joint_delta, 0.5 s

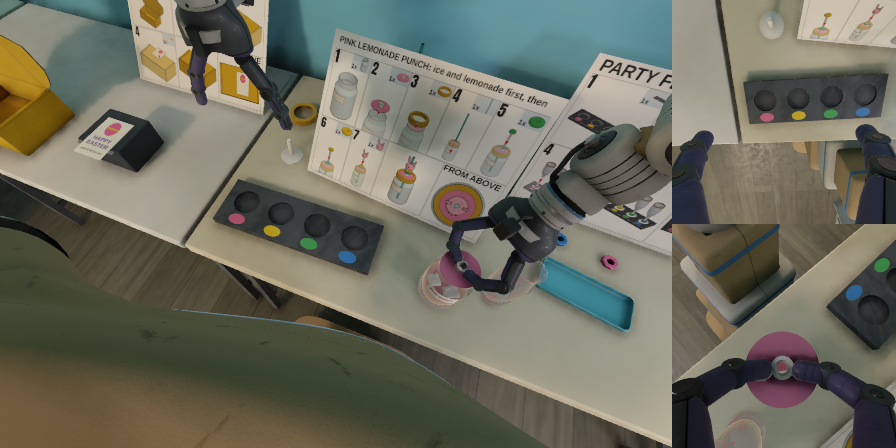R joints 94 26 -107 99 -58 28 121, 304 -102 128, -38 38 -84, 71 71 0, 15, tips 0 -18 130, 0 14 131. L joints 135 37 -125 111 -72 30 -111, 370 294 269, 0 0 -100, 0 -100 0, 126, tips 0 75 146, 0 -74 147. Torso joints 492. Base. Camera 82 24 583, 44 17 -88, 37 -93 0

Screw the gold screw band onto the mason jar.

R532510526523477524524516t500493500i500509500 B500500500
